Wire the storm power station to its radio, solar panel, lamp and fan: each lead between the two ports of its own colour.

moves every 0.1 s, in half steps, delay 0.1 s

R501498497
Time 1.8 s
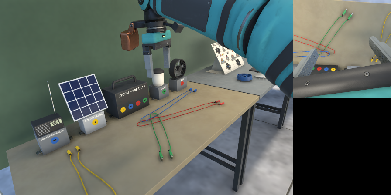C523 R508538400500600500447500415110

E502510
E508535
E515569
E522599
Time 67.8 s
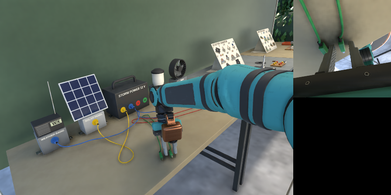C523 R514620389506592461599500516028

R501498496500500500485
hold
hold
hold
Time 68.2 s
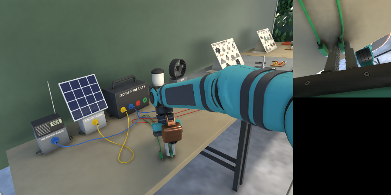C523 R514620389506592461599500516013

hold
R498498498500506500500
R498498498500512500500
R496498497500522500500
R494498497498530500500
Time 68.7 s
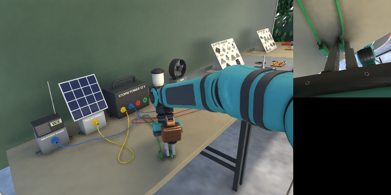C523 R513620389505592460599500511013

R494496497496536502500
R494498500492538502500
R494496500488536502500
R492498501484536503500
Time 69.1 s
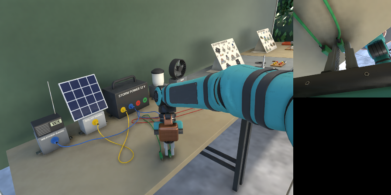C523 R512620389495590457599500490013

R494496499480534505500
R494496499479532506500
R496496501475528508500
R496498501474526510500
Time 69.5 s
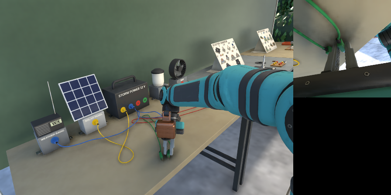C523 R511620389484584449595500470013

R496498501470524512500
R498498501471522513500
R498498501471520514500
R500498500473516513500
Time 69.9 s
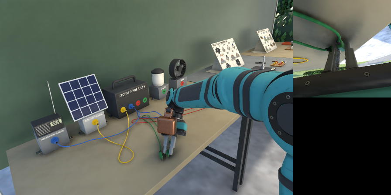C523 R510620390470573439590500456013

R500496500477514512500
R500498500482510509500
R500498500490506506500
R501498497
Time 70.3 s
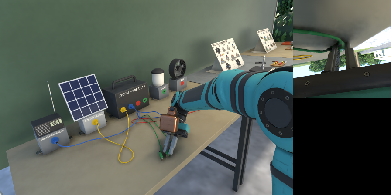C523 R510620391460562432586500449013

hold
R501496497500500500494
R501496497501500502494
R499498498501500502495
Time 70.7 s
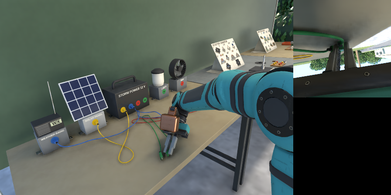C523 R510620391459561432586500449009

R501498497500500500495
hold
hold
R501498497500500500510
R501498497500500500504
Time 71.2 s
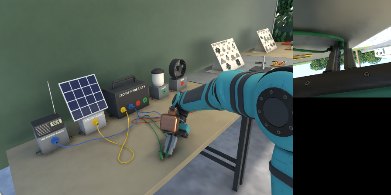C523 R510620391459561432586500449009

hold
hold
hold
R504498502
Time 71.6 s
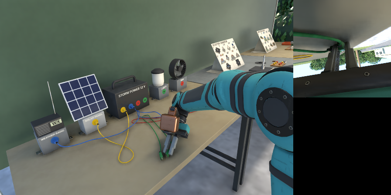C523 R510620391459561432586500449013

R507498508
R505498509
hold
hold
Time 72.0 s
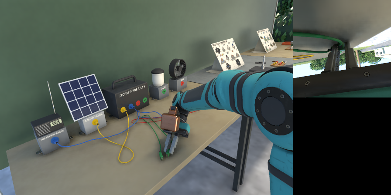C523 R511620392459561432586500449013

R501496497500500500494
R501496497500500500494
R501498497500500500495
R501498497501500502495
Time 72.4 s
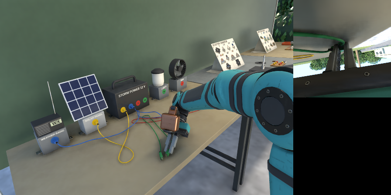C523 R511620392459561432586500449009

hold
hold
hold
hold
R503474501499502498500
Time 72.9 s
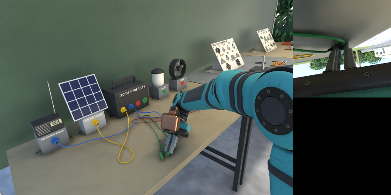C523 R511620392459561432586500449009

R501450506498504497500
R501426521496512489500
R499414533492522484500
R496412543486530478500
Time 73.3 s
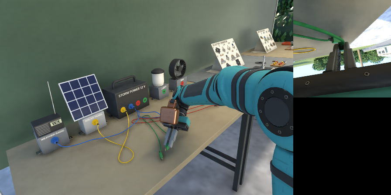C523 R511612394459561433583496445009

R495416545484536477500
R494424548482536476500
R493428548480538477500
R493438551479536478500
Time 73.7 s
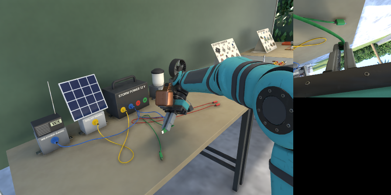C523 R510598403454561436569479430009

R494446554478538480500
R493456556478536482500
R493462560477538483500
R491468561476538485500
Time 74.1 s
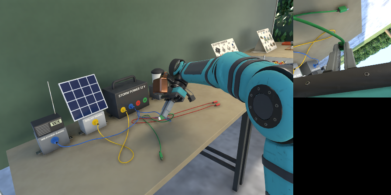C523 R509589413447559439548461421009

R492472562474538485500
R491478564473536487500
R490482565474536489500
R491484567474538491500
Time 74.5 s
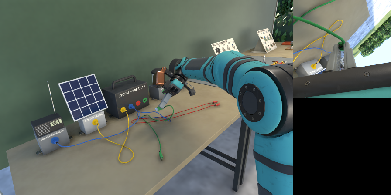C523 R507584425439555443526445420009

R491486566473538492500
R491488568473538494500
R489492569473536494500
R491494569472538495500
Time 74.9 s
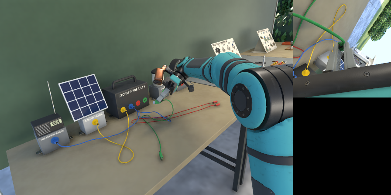C523 R506582437430549449505431427009

R492496570470538497500
R492496570472538499500
R491498571472538501500
R490500571472538503500
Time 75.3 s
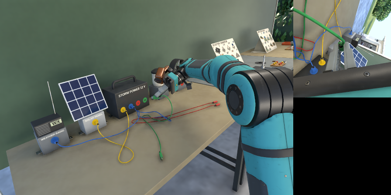C523 R504582450420542458488420442009

R490502568472538505500
R490506568472538505500
R492508568472538507500
R493512568472538507500
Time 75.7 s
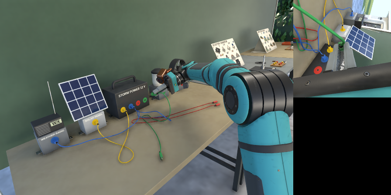C523 R502583463411534470479411461009

R493516570473538509500
R492520568475538510500
R493528565475538511500
R494538563475540512500
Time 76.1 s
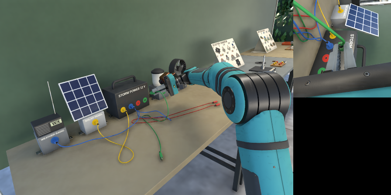C523 R501587475404526486477404481009

R494546560475540514500
R494552560477540515500
R496556557478538517500
R497566548483532515500
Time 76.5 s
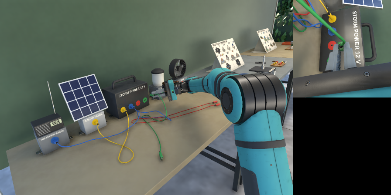C523 R500595487402516506484401501009

R496576538488524511500
R487568532
R478550530501506504500
R470524530506502506500
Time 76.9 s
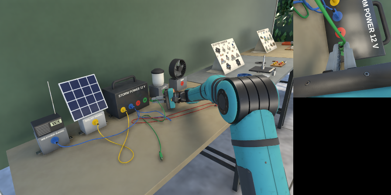C523 R498607494402511518491401510009

R472506529507500507500
R481494520506500506500
R492494509
hold
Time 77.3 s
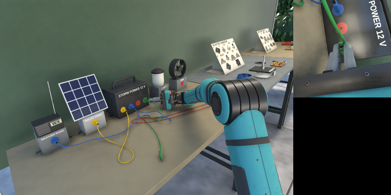C523 R494610499402507518494400507009

hold
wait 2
R499496501
R495496506503500500500
R492496509
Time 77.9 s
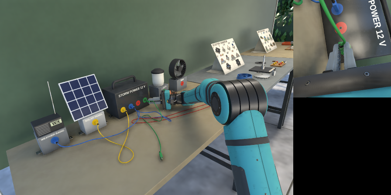C523 R494610499402507518494400506009

R491496508
R493496507
R491496505
R490496506
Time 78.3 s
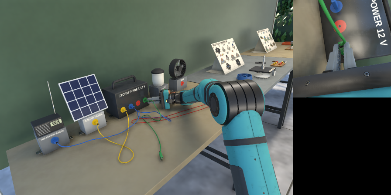C523 R492609501402507518494400505009

R490496506501500502500
R488498508501502502500
R486498509
R486498512
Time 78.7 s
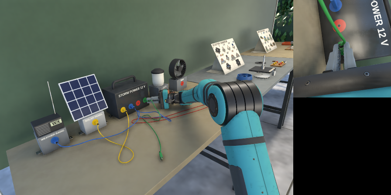C523 R491609502402506518495400505009

R486498512501502502500
R485498513
R485498510
R488496507501504502500
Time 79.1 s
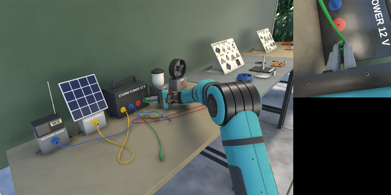C523 R490610503402506518494400505009

R488496507501504502500
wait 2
R497496502501502502500
R505496496501500502500
hold
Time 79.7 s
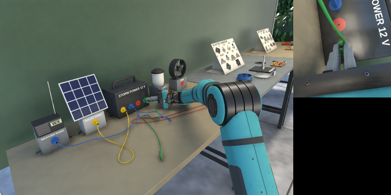C523 R490610503402506518494400504009

R504496495
hold
hold
R501496497498498501513
hold
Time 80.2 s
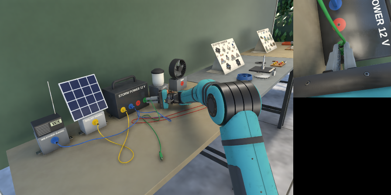C523 R490610503402506519494400504009

R502496499
R500496500
hold
hold
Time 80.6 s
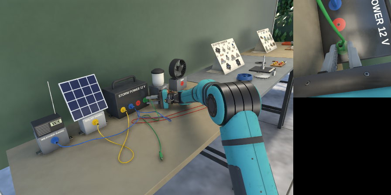C523 R490610503402506518495400505022

hold
R520494502
R541486505503500500506
R558460501507500499500
R560436488513498494500
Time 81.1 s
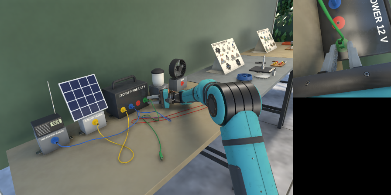C523 R493609504402506518495400504023

R544428472523494489500
R524436462532490485500
R507448458537488482500
R500454456540486482500
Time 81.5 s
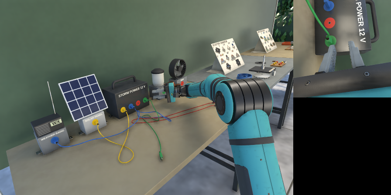C523 R501599501402509516489401492028

R498458455540486481500
R499458453541484481500
R499462452540484480500
R498466452540482480500
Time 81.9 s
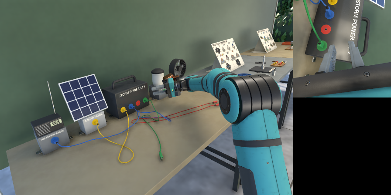C523 R501592493402517511480408467028

R499472450538482481500
R500474448537480480500
R500478446537480480500
R499480445537478481500
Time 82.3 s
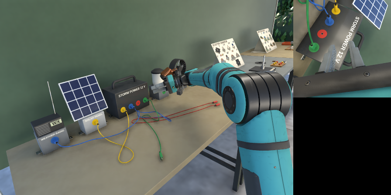C523 R501587485404527506475421444028

R499484446536478482500
R497486445536476481500
R498488443536476481500
R499490441534474480500
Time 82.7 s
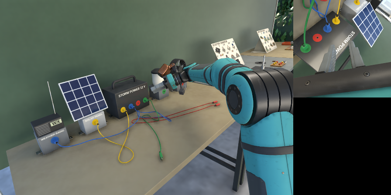C523 R500584476407537500475439425028

R501492441534474481500
R501494442533472483500
R501494442533472484500
R500496441531470484500
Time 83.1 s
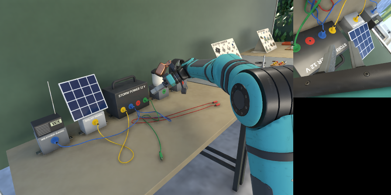C523 R500583466412548495482458411028

R501496441532470483500
R501498441530470482500
R501498440531468483500
R501500440529466485500
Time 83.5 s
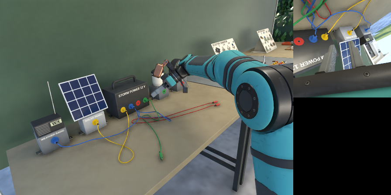C523 R500583456419558490496478403028

R500500440528466484500
R501502440527464485500
R502502440526464484500
R503504442524464486500
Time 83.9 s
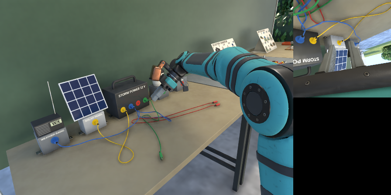C523 R500584446427567486515495401028

R502504441524462485500
R501508440523462485500
R502508442521460486500
R503510443520460487500
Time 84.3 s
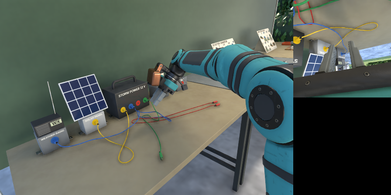C523 R500585436438576481537507407028

R502512444518460486500
R503514442517460486500
R503516444515458488500
R503516445514456488500
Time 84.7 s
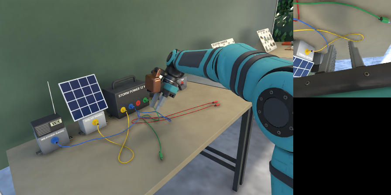C523 R501588427449583476559514420028

R504518446513456488500
R504520445511456489500
R504522446511456488500
R505524446509456488500
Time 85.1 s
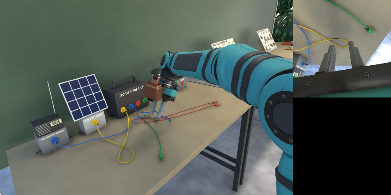C523 R501592417462588472579515440028

R504526447507456488500
R504528450506456490500
R503530450504456489500
R505532451502454489500
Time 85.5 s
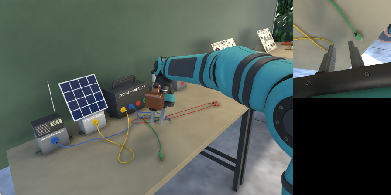C523 R502597408476592468593512464028

R504534451499454490500
R506534454498456490500
R505536457496456490500
R504536459495458490500
